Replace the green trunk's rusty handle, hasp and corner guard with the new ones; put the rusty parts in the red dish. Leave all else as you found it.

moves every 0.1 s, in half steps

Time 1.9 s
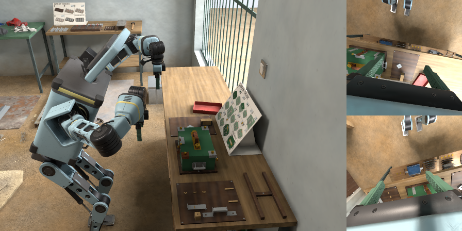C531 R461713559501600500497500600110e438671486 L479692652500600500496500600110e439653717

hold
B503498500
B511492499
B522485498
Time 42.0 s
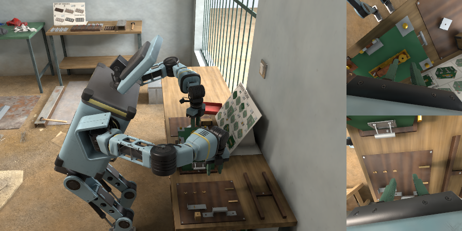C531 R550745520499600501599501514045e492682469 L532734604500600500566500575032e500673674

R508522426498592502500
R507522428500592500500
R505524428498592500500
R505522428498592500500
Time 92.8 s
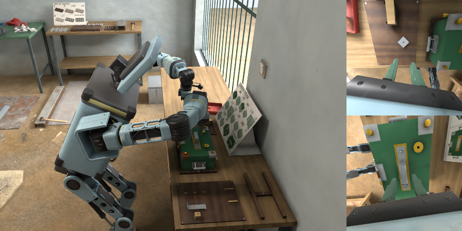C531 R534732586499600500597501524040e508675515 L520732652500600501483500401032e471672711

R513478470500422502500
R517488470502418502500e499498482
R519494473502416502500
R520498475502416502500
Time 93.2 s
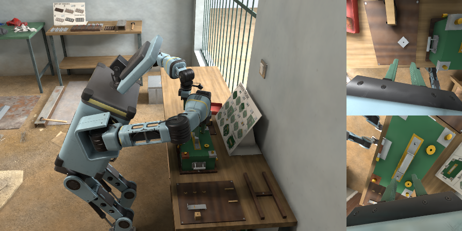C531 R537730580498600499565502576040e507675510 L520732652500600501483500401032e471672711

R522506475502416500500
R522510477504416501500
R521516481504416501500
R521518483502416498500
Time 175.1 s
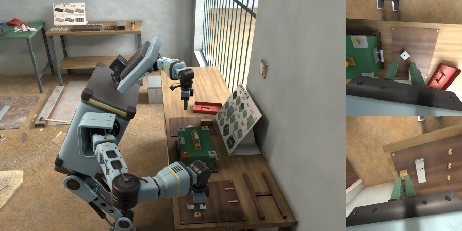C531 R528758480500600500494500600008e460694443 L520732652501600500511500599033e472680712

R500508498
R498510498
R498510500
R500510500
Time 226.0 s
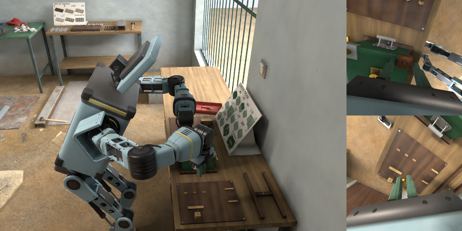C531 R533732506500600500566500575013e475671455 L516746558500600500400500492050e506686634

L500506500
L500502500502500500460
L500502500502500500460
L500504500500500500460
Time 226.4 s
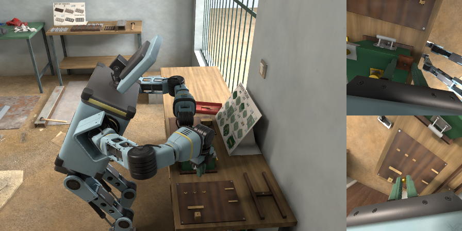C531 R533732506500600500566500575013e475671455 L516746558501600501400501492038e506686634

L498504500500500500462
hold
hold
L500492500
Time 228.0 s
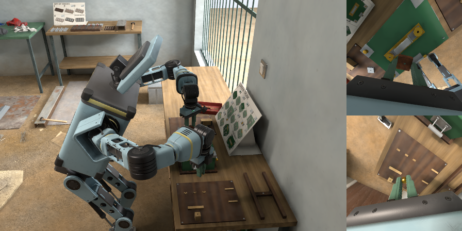C531 R533732506500600500566500575013e475671455 L524727595501600499427500432037e502675669

L521506607502448500500
L522512605500448500500
L522516603500448500500
L522520603500450500500
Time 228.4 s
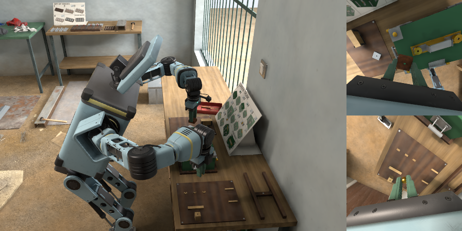C531 R533732506500600500566500575013e475671455 L529730618501600500459500409037e495677687

L520524602500450500500e457512566
L520526602500450500500e458512558
L522526601500450500500e457512554
L522528603500450500500
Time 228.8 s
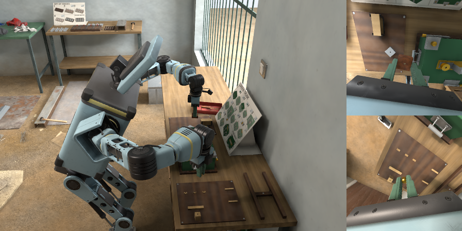C531 R533732506500600500566500575013e475672455 L534735640500600500496500400037e486680700

L522526601500450500500
L520532600502450500500
L520532600502452500500
L522532601500452500500
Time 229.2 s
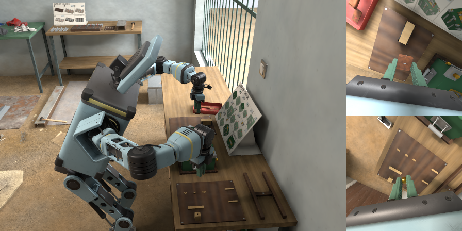C531 R533732506500600500566500575013e475671455 L539742662500600500533500406037e478684708

L523532599500452500500
L521532598502450500500e481510515
L521530598502450500500e484506512
L522528601500452500500e489508508
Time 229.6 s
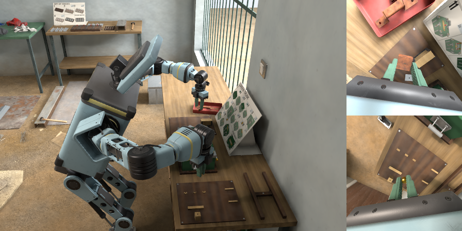C531 R533732506500600500566500575013e475671455 L544749684499600500566501425037e473687712

L522528601500452500500
L522528601502450500500
L522524601502450498500
L523522599502452500500
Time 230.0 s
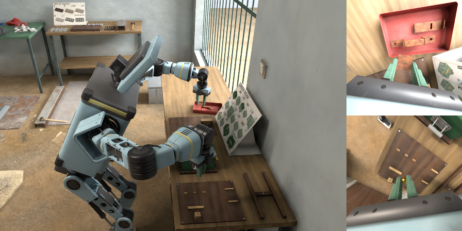C531 R533732506501600500566500575013e475672455 L550755706499600499589501455037e474690712

L521520595502454500500
L518518578502462500500
L514512555502472498500
L508504528502486498500
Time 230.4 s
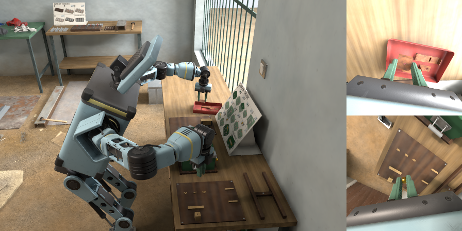C531 R533732506500600500566500575013e475672455 L554759723498600499598501482037e480694707

hold
L502500500500500500500
hold
hold
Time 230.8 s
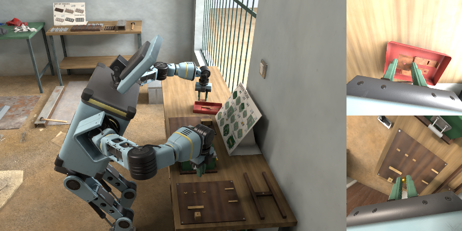C531 R533732506500600500566500575013e475672455 L554759724499600499599501484037e481694706

hold
L497524506
L494546511500498500500
L496550510
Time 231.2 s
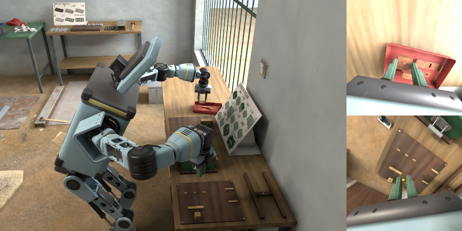C531 R533732506500600500566500575013e475672455 L554764725499600499599501485037e481696706

L499538504500500500521
L500522500
hold
hold
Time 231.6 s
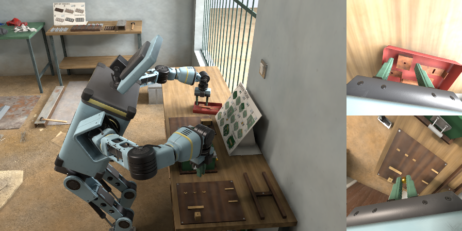C531 R533732506500600500566500575013e475672455 L554769726499600499599501485058e482699705

hold
hold
L500472500
L499444494500502500496
L490442464500506500500
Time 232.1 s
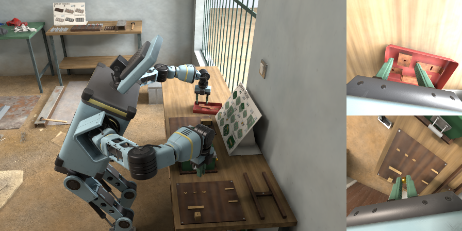C531 R533732506500600500566500575013e475672455 L554763725499600499599501484054e480696706

L478458432500514502500e464464533
L469476412499520504500
L465490399499522504500
L462500395499522504500
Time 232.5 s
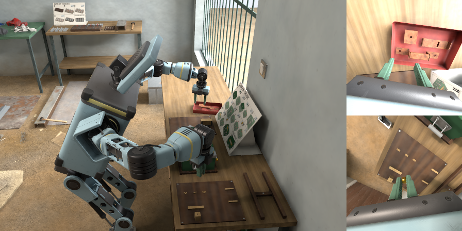C531 R533732506500600500566500575013e475671455 L547757708497600500596503471054e473690713

L462504395500524502500
L462506395500526502500
L462508395500526502500
L462510395498526502500
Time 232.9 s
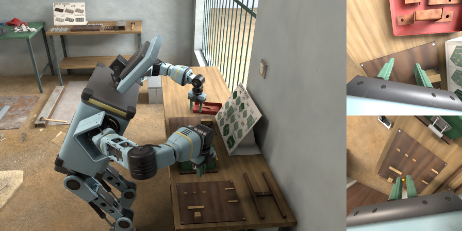C531 R533732506500600500566500575013e475671455 L538758685496600502589504454054e471690714

L464512395498526500500e511498492
L468512394498526498500e523496483
L476512395497524495500e527500480
L479512414496520497500
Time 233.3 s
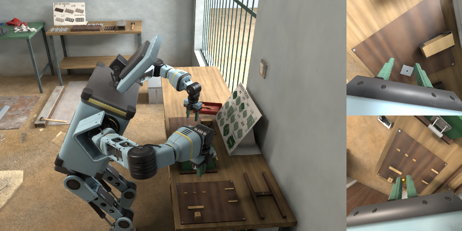C531 R533732506500600500566500575013e475671455 L531760662499600502578502438054e475690711

L486508437496514497500
L494504465498508498500
hold
hold
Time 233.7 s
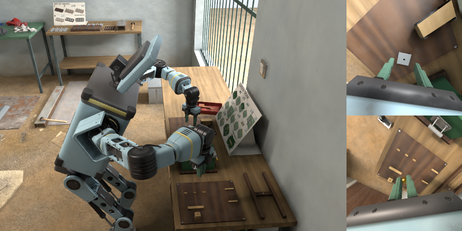C531 R533732506500600500566500575013e475671455 L529762654500600501574500433054e478691709

hold
hold
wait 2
L498518500
L498536502
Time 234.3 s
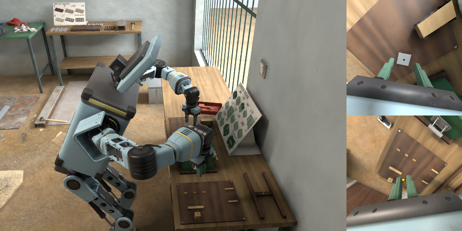C531 R533732506500600500566500575013e475671455 L529763654500600500574500433054e478692709

L498538502
L500530500
L500516500
hold
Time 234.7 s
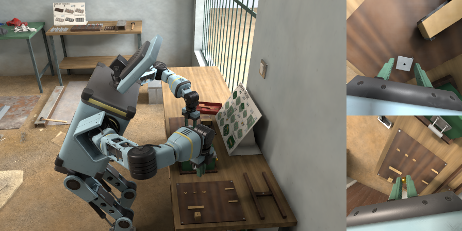C531 R533732506500600500566500575013e475671455 L529769654500600500574500433054e478695708

hold
L500500500500500500460
L500500500500500500460
L500500500500500500460
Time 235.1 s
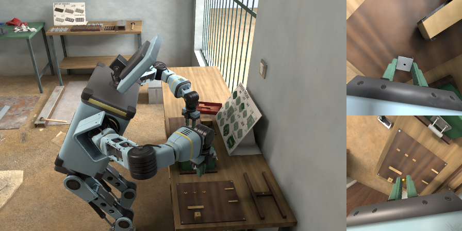C531 R533732506500600500566500575013e475671455 L529769654500600500574500433038e478695708

L500500500500500500490
L500500500500500500490
L500500500500500500490
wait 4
L500472498
L499442494
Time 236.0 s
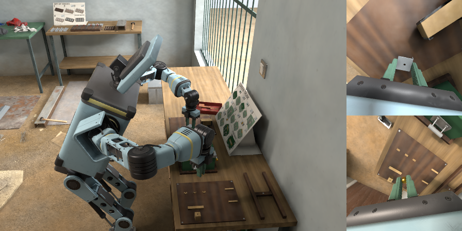C531 R533732506500600500566500575013e475671455 L529765654500600500574500433037e478694709

L497422471500506502500e507464495
L490416448500512502500e521460481
L489416431502516502500e531462471
L488420425501516504500e537462461
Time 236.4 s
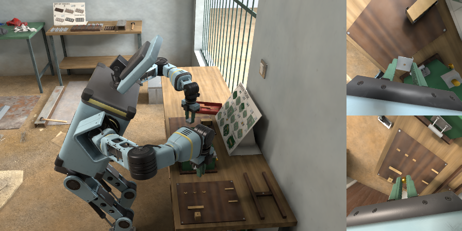C531 R533732506500600500566500575013e475672455 L526747642499600501567501426037e481686705

L487424419499518504500
L485428415498520502500
L486434413498520502500
L486438411498520500500
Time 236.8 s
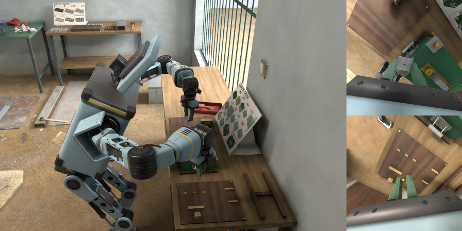C531 R533732506500600500566500575013e475671455 L523732624498600500556501417037e490678695

L485448404496522499500
Re500500500 L484458398496524499500e535472431
L484472394494524497500e535474422
L485486392494524497500
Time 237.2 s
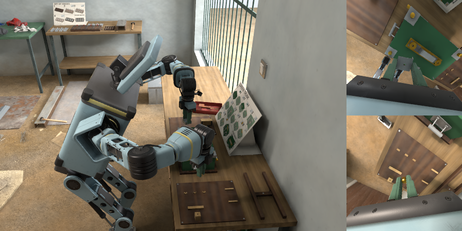C531 R533732506500600500566500575013e475671455 L519724602499600498540498408037e498672679

L487500393496524497500
L487512393498524498500
L486524395500524498500
L486530395500524498500
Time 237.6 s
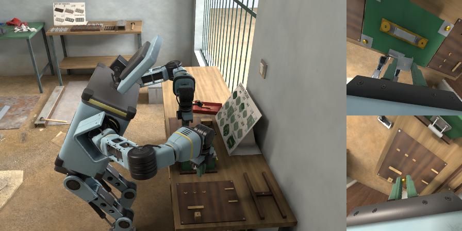C531 R533732506500600500566500575013e475672455 L516727578500600498522498403037e504673659

L486538398500522498500
L488540407502520498500
L492536426504516499500
L494528446502512498500
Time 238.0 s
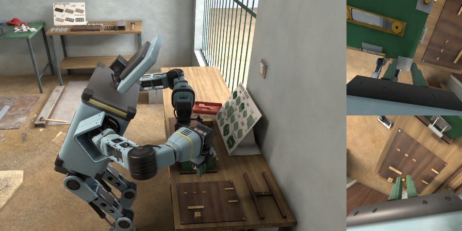C531 R533732506500600500566500575013e475672455 L513735560500600500509500400037e506677638

L498514473500506500500
L499504494
hold
L500500500
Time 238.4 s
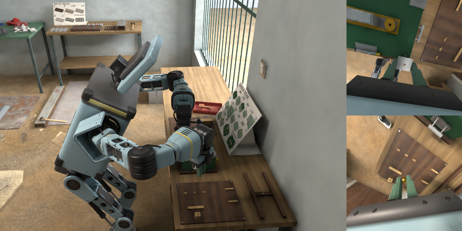C531 R533732506500600500566500575013e475672455 L513736558500600500507500400037e506678634

hold
hold
hold
L508514501500500498500
L514526500501498496500
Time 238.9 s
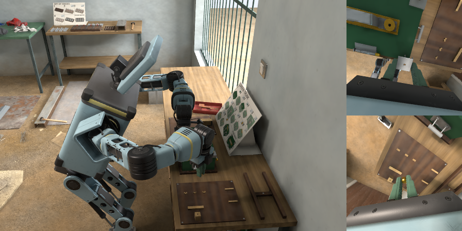C531 R533732506500600500566500575013e475672455 L514737558500600500507500400037e506679634

L514528500
L510522500500500498500
L504512501
hold
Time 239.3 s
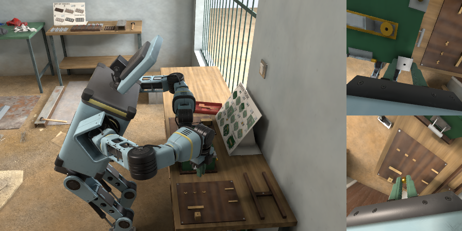C531 R533732506500600500566500575013e475672455 L516742558502600500508500400037e506681634

hold
L500502500
L500506500
L500510500
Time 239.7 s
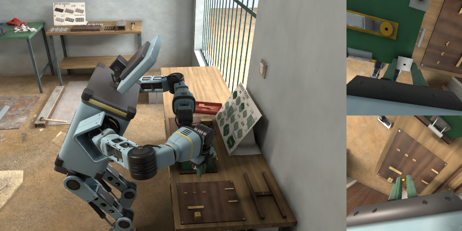C531 R533732506500600500566500575013e475672455 L516743558502600500508500400037e506682634

L500510500500498500500
L500508500
L500508500
L500510500
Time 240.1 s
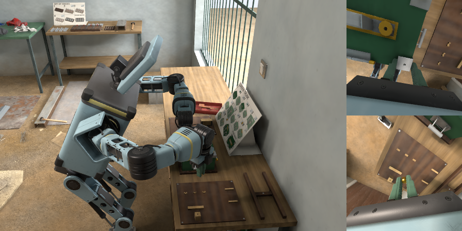C531 R533732506500600500566500575013e475672455 L516745558502600500509500400037e506683634

L500510500
L500506500
hold
L500500500
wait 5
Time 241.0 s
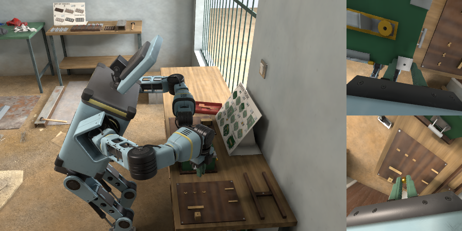C531 R533732506500600500566500575013e475672455 L516746558502600500509500400037e506683634

L500500500500500500511
hold
hold
hold
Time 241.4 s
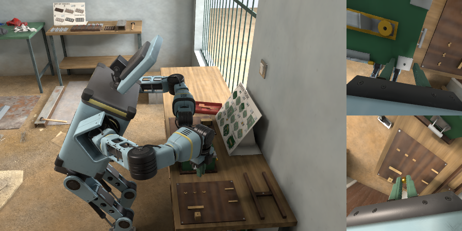C531 R533732506500600500566500575013e475672455 L516746558502600500509500400048e506683634

hold
hold
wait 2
R496502514 L499488504
R490504535 L500466510
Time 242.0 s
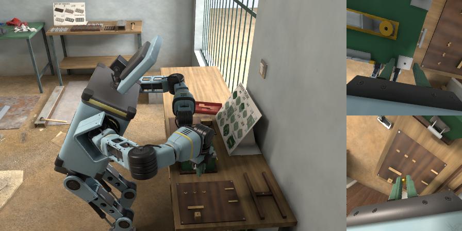C531 R532732508500600500566500575013e476672455 L516744558502600500509500400048e506683634

R482504560 L503456533
R475506581 L503464567
R473508595e538486541 L504474592498500500500
R472508597e541480549 L504482602
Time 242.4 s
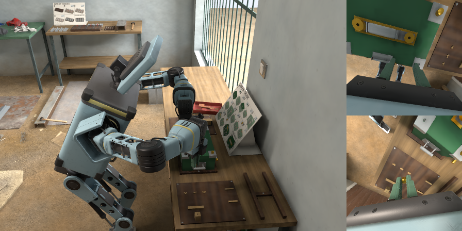C531 R527734526501600499566500575013e482670462 L517737574502600499509499400048e506678647

R473508595502500500500e540484551 L504486602
R471508595e543488560 L502488600
R471508595e543490563 L502492600500500502500
R473508593e542492569 L502494604
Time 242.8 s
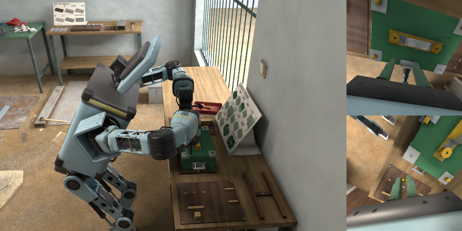C531 R521735547501600500566500575013e492666474 L518734596502600499509498400048e503677669

R477508581e533492560 L502494604
R482506562 L502496602502500502500
R488502539 L502498602
L502500602502500502500
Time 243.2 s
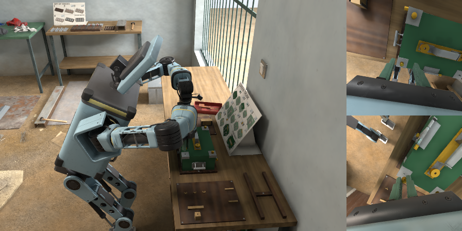C531 R517737558501600500566500575013e498665485 L518733618501600499508499400048e494678689

R500500502 L504500602502500502500
L504498602
L502498602e439500563
L502496600e441504555
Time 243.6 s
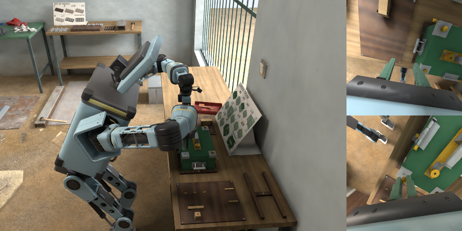C531 R518736558501600500566499575013e498665485 L519733640501600499508499400048e481680705

L503496585502500500500e448504544
L501498567e463506529
R500500500 L504496541
L501500518
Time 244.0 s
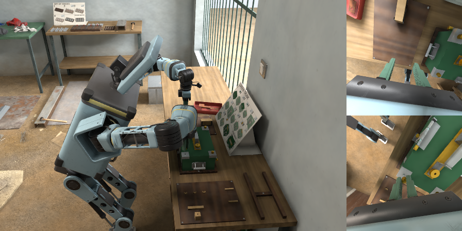C531 R517737558500600500566500575013e498665485 L520733653500600500508500400048e472682713

hold
hold
hold
R500512498
R500524498
